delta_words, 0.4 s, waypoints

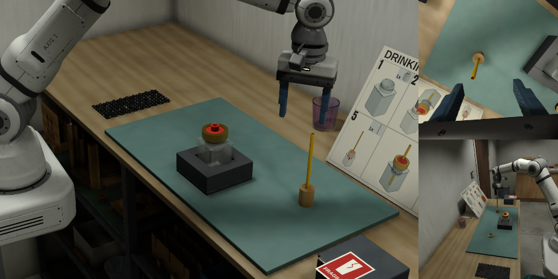R 199 632 1248, -1 100 0, -95 -1 31, 70. Camera 853, 1 49 87, 100 -2 0

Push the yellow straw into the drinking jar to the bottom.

R right 23 down 18 near 13 ccw 5
